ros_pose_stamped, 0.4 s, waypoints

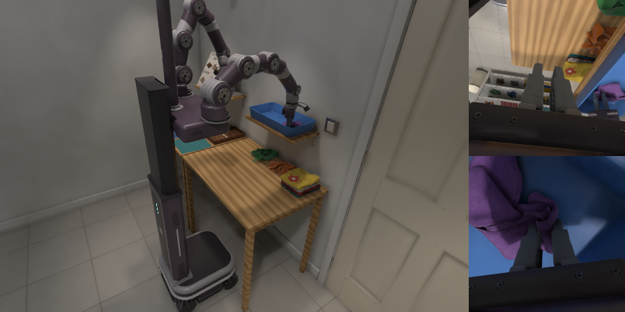R 585 -109 343, 6 4 -100, -77 -63 -7, 19. L 331 141 508, 0 -31 -95, 100 0 0, 14. Base. Camera -447 -1107 951, 48 72 -50, 84 -54 2
right_pose: {position: {x: 0.5852, y: -0.1095, z: 0.3431}, orientation: {x: -0.902, y: 0.429, z: -0.017, w: 0.033}}
right_gripper: {position: 0.0188}
left_pose: {position: {x: 0.3308, y: 0.1413, z: 0.5078}, orientation: {x: 0.697, y: 0.700, z: -0.112, w: 0.110}}
left_gripper: {position: 0.0144}
base: {forward: 0.0000, left: 0.0000, turn_left: 0.000}

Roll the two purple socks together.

right_pose: {position: {x: 0.5880, y: -0.1089, z: 0.3411}, orientation: {x: -0.904, y: 0.425, z: -0.017, w: 0.035}}
right_gripper: {position: 0.0036}
left_pose: {position: {x: 0.3319, y: 0.1417, z: 0.5080}, orientation: {x: 0.702, y: 0.695, z: -0.110, w: 0.107}}
left_gripper: {position: 0.0147}
base: {forward: -0.0003, left: 0.0001, turn_left: 0.000}
